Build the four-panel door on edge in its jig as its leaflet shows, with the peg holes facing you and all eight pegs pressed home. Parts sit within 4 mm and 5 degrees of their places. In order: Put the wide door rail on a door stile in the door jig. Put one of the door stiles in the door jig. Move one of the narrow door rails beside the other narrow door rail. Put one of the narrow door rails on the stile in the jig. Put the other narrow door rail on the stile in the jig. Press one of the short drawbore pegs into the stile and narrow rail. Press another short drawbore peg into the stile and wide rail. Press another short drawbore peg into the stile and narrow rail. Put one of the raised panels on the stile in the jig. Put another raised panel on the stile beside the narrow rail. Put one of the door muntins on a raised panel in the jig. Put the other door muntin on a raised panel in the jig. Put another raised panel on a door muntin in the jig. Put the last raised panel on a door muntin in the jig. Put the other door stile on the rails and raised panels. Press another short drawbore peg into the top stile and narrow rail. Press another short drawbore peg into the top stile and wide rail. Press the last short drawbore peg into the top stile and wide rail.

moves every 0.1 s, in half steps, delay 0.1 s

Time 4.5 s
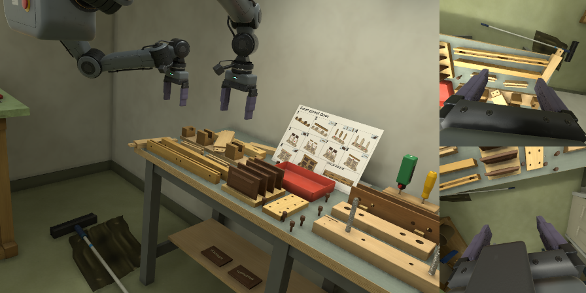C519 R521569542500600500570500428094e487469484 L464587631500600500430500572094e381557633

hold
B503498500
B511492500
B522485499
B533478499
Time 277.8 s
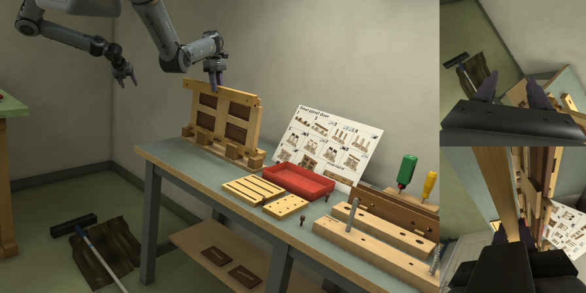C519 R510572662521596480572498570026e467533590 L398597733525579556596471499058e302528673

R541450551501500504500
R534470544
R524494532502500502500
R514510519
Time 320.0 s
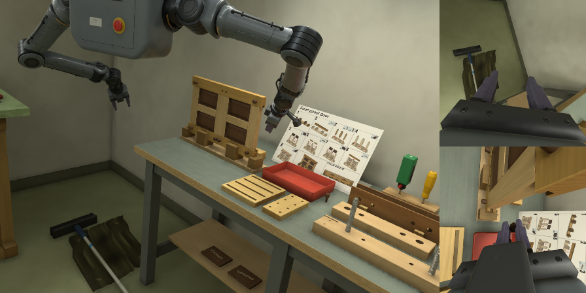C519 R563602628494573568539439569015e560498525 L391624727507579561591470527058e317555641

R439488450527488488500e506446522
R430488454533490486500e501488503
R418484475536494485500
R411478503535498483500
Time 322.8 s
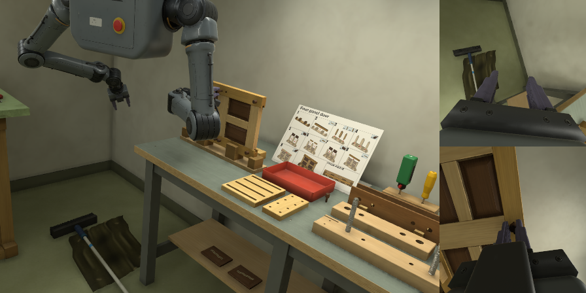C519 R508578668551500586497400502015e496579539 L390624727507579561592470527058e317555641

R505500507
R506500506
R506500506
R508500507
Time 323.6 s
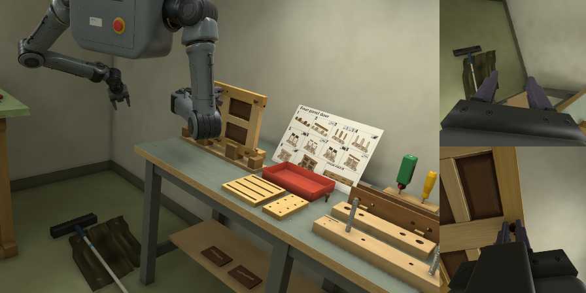C519 R510578671552500586497400502015e497579541 L390624727507579561592470527058e317555641

R506500506
hold
hold
R503500504497500501500
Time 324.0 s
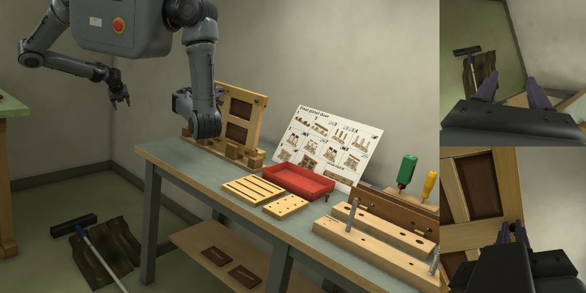C519 R511578672551501586498400502015e497579541 L390624727507579561592470527058e317555641

R506498506496500503500
R507498508494500506500
R510498510
R510500510
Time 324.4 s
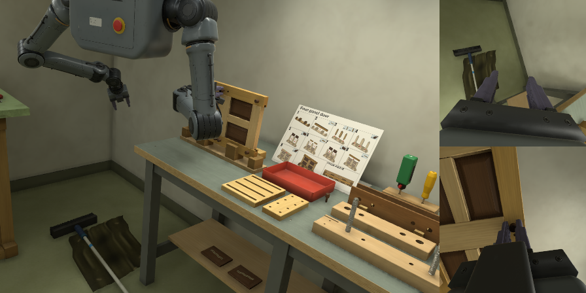C519 R512578673551505586501400505015e498579542 L390624727507579561592470527058e317555641

R510500510499500502500
R512500511
R513500514
R516500516
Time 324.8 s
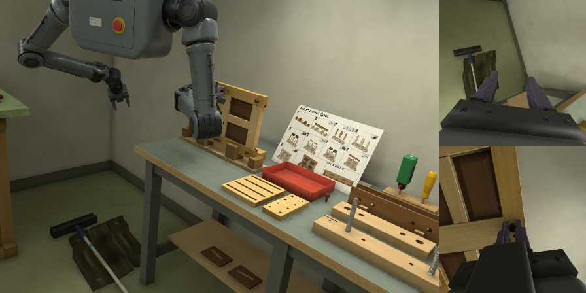C519 R513578674551505586501400505015e498579543 L390624726507579561592471527058e317555641

R516500516
R515500515
R518500517
R520502518
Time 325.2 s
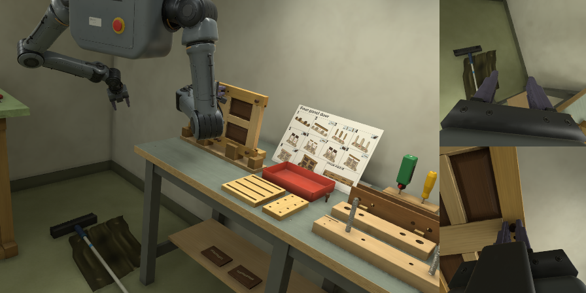C519 R514578675551505586502400505015e499579544 L390624726507579561592471528058e317555641

hold
hold
R516500513
R503500502501500498500
R491500491503500495500
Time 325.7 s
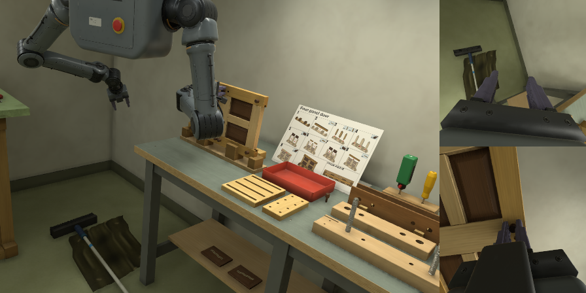C519 R514578675551505586501400505015e499579544 L390624726507579561592471528058e317555641

R485500485505502496500
R484502484505502496500
R491500491502500497500
hold
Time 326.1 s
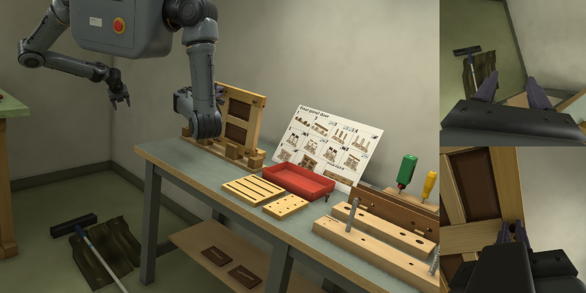C519 R512578673552501586498400502015e498579542 L390624727507579561592471527058e317555641

hold
hold
R500500500500500500515
R499500497500500500514
R490500481
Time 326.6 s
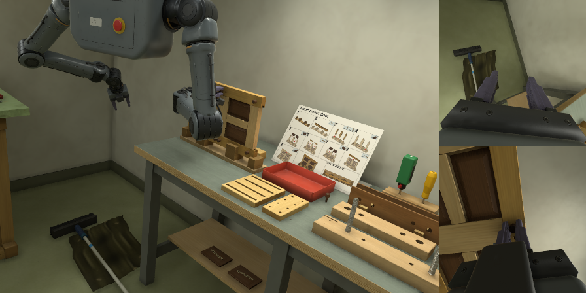C519 R512578672551501586498400503015e498579542 L390624727507579561592470527058e317555641

R480500462500502500500
R487506449493504496500
R503512442483508493500
R526520430477512492500
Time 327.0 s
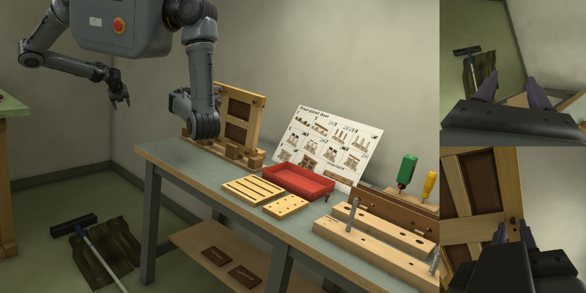C519 R509579663553504585496400507029e496577533 L390624727507579561592470527058e317555641

R544528421473516492500
R558532420470518492500
R564532421471520495500
R566532422471522498500
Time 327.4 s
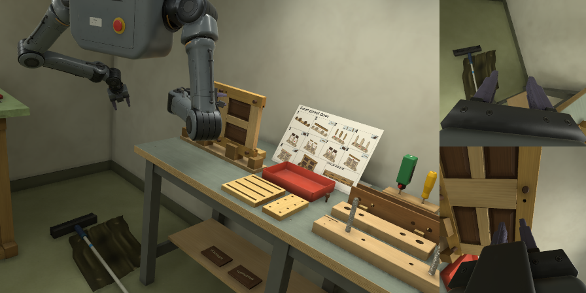C519 R519585646563518575493404528029e497573522 L390624727507579561592470527058e317555641

R565534424472522501500
R564534426471522502500e505486478
R569532426472524505500e501490482
R571530430475524509500e476496482
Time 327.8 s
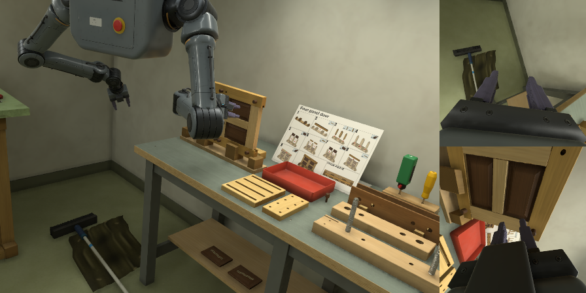C519 R534592629574533558500413549029e497569516 L390624727507579561592470527058e317555641

R572532433475524511500e475498488
R573534435476524514500e489500499
R577532440478524515500e481506505
R576532442479522518500e484510512
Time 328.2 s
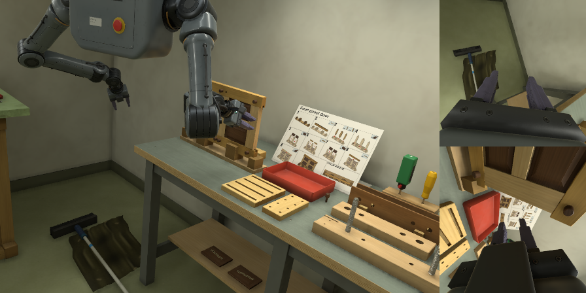C519 R550599614579549537518424563029e493569515 L390624727507579561591470527058e317555641

R575532443479522521500e509508517
R578530447481522522500
R577528449485522523500
R576530451488522525500
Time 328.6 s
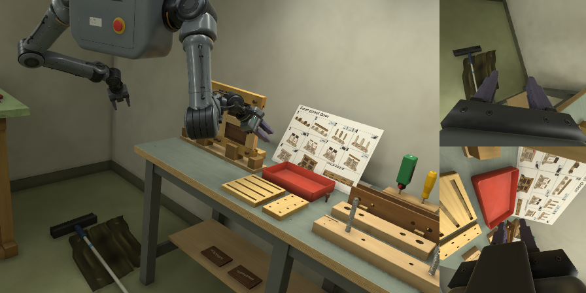C519 R567606602574565516540439568029e497570518 L391624727507579561592470527058e317555641

R576530453489520528500
R576528458491518529500
R574528457492518530500
R571528459494516531500
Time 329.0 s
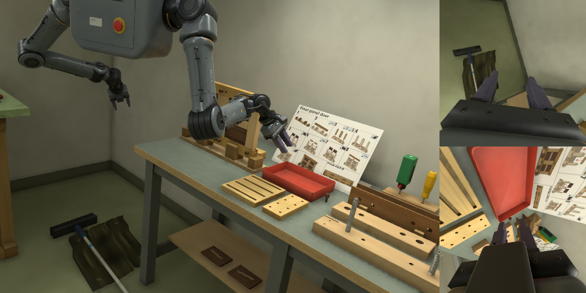C519 R584613591559581500562455564029e495575528 L390624727507579561592470527058e317555641

R572526462497514530500
R572526465500514532500
R571526464502514533500
R570524468502512533500
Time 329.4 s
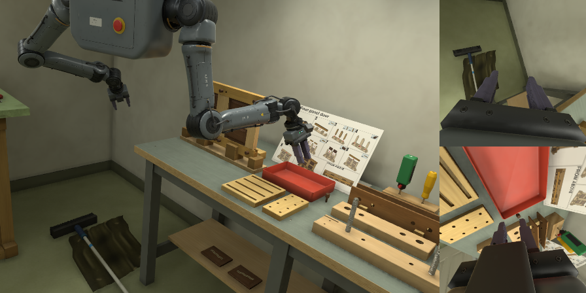C519 R600619583536593493578474557029e502579550 L390624727507579561592470527058e317555641

R569522470505508532500
R569520470508508532500
R565520474508508530500
R552516481507504524500
